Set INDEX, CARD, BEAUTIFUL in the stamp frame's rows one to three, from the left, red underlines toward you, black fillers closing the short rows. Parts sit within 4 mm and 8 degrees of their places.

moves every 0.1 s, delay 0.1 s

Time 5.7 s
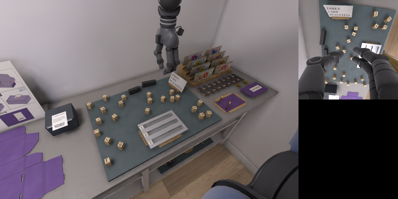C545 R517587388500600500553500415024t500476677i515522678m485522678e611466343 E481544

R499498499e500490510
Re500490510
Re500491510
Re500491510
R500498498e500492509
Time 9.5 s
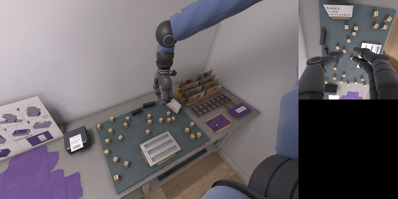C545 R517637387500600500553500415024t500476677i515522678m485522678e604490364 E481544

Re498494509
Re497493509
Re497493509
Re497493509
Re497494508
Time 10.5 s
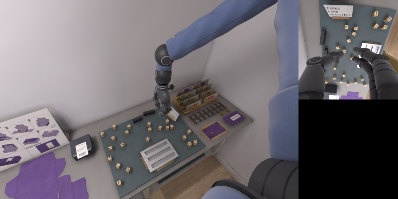C545 R516660387500600500553500415024t500476677i515522678m485522678e598504373 E481544

Re498496506
Re499497505
R500498498e499498504
Re500498503
R499497499e500499502
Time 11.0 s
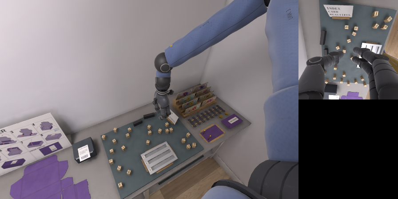C545 R517669387500600500553500415024t500476677i515522678m485522678e596510376 E481544

Re500500502
hold
hold
hold
hold
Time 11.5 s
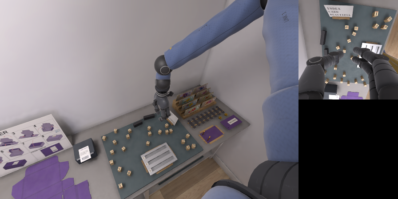C545 R517672387500600500553500415024t500476677i515522678m485522678e595511377 E481544

E500501
E500515
E499539
E499559
E498562
E499544
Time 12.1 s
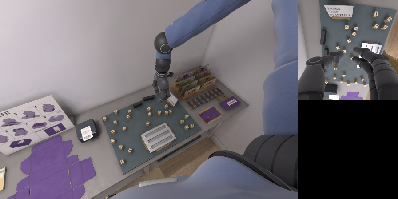C554 R516668389500600500553500415024t500476677i515522678m485522678e595508379 E481554

hold
hold
hold
hold
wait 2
R499502498e504508502
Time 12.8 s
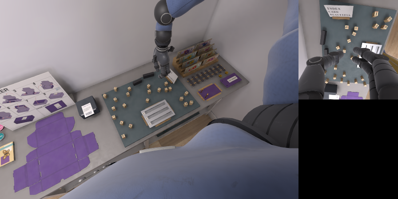C561 R516666391500600500553500415024t500476677i515522678m485522678e595506381 E481560

R499508498e507517504
R500519498500499500500e512534506
R500529498e514547507
R500539498e507546508
R499542498e497538508
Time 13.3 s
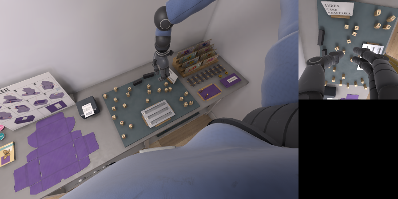C561 R516675391500600500554500416024t500476677i515522678m485522678e598519384 E481560

R499544496e492534508
R499542497
R499538497e503540503
R500532497
R501520498e514536497
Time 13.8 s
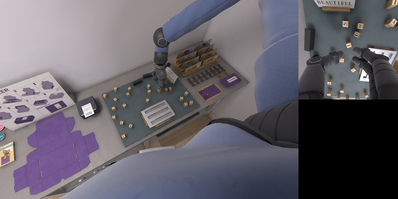C561 R516698390501600500554499416024t500476677i515522678m485523678e595538387 E481560

R499508498e516527496
R500502498e509514497
Re503503500
R498498499
hold
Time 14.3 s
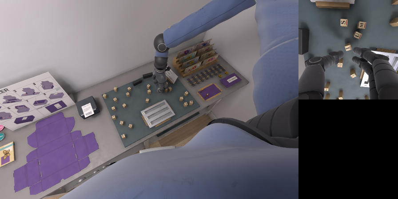C561 R516704390500600500554500416024t500476677i515522678m485523678e599548386 E481560

hold
R501503500e506509498
R501507501e508516497
R501512500e508524496
R500515500t500505500i500496500m500496500e509528495
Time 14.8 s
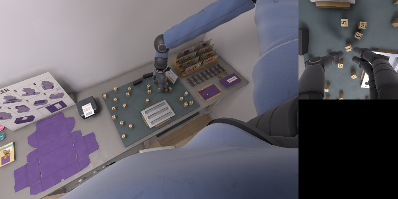C561 R516707390500600500554500416024t500476677i515522678m485523678e600552386 E481560

R500515499i500495500m500495500
R499512498t500505500
R499507498t500505500i500495500m500495500
R499503499t500501500i500499500m500495500
Rm500495500
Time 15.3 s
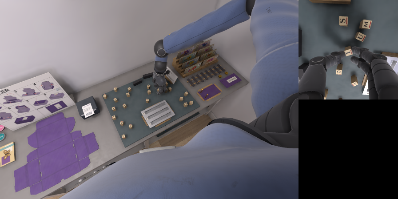C561 R517715390500600500554500416013t500482677i515518678m485517678e601561385 E481560

Ri500500499m500495500
Rm500495500
Rm500495500
Rt500501500m500498500
Rt500504498i500497499m500499499
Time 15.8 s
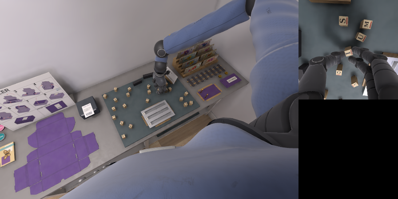C561 R516715390500600500554500416011t500481677i515519678m485509678e601561385 E481560

R499497498t500506498i500496499m500499499
R498494496500501500500
R495488491500503500500i500495499m500499499
R489478478500506500500
R482469463500509500500t500503499i500494498
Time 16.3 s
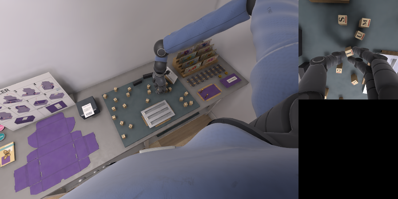C561 R515713389500600500552500415008t500484676i515520678m485508677e602561385 E481560

R475472451500512499500e486496506
R471481446500514499500e473502509
R470491444500515499500e466509510
R471499444500515499500e464515510
R474507450500514500500e464520507
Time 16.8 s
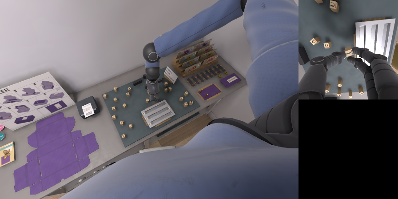C561 R501701361501600501528501404007t500484676i515519678m485508676e587561390 E481560

R479512458500511500500
R486512472499507500500
R493508485499504500500
R497504494
hold
